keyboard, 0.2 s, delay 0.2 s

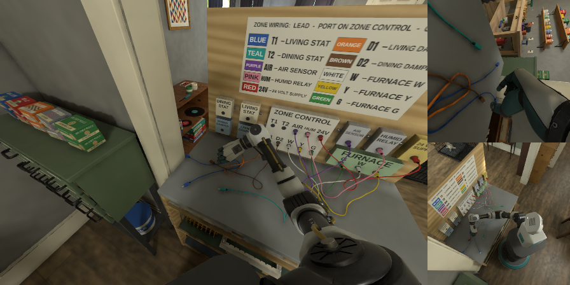R 45 540 513, -50 73 46, -68 0 -74, 17, tips 15 24 124, 15 70 125, 7 43 74, -10 41 66, -22 39 60. Base. Head -25 39. Camera 1474, 1 65 76, 100 -1 0

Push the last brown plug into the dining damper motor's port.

> a6 f8 w4
